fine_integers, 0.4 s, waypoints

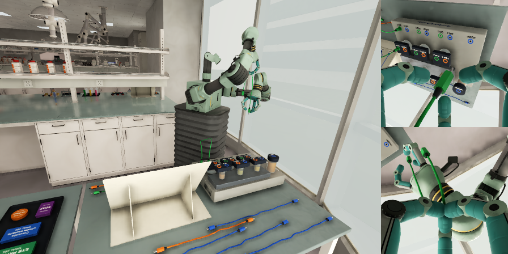R 353 -23 597, 3 42 -91, 8 90 42, 0, tips 0 -7 134, 6 4 133, -6 4 133. L 385 -41 358, -7 -45 -89, 6 89 -45, 40, tips 0 28 133, 24 -14 133, -24 -14 133. Base. Camera 674 -1291 658, -48 81 -33, 85 52 4
35285,-2290,59697,1315,30516,6703,0,0,-681,13359,621,375,13304,-563,424,13333,38510,-4113,35818,-1099,-30045,7202,4041,0,2840,13280,2440,-1404,13262,-2433,-1397,13274,0,0,0

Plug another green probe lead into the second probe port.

35301,-2310,59702,1317,30515,6703,1541,0,1052,11761,-1550,-907,11085,1569,-921,11095,38119,-4057,36116,-1097,-30045,7200,2795,0,2240,13280,1886,-1074,13263,-1776,-1006,13279,-8,-10,1
